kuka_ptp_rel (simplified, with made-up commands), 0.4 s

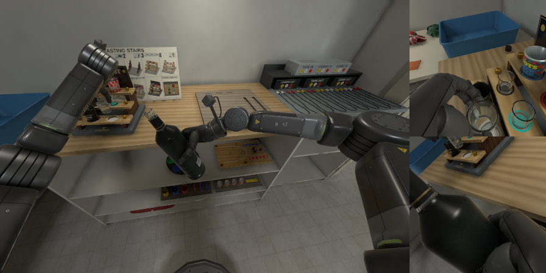R joints 103 41 -98 105 -61 35 -130, 451 27 75, -51 68 -53, 86 44 -27, 58, tips 13 11 124, 20 84 125, 4 85 126, -13 89 122, -28 99 105. L joints 90 22 -48 63 12 -110 111, 703 318 152, 50 3 -87, 5 -100 0, 39, tips 14 -19 124, 24 -74 125, 6 -72 125, -10 -42 56, -22 -41 51. Torso joints 207. Base. Head -9 34. Camera 148 -13 419, 73 -12 -67, -15 -99 2

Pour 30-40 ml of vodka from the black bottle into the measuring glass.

R: GRIP(43.2)
L: PTP_REL {A1 -1.17, A2 5.72, A3 1.61, A4 9.76, A5 5.59, A6 0.97, A7 -6.42}
L: GRIP(24.6)
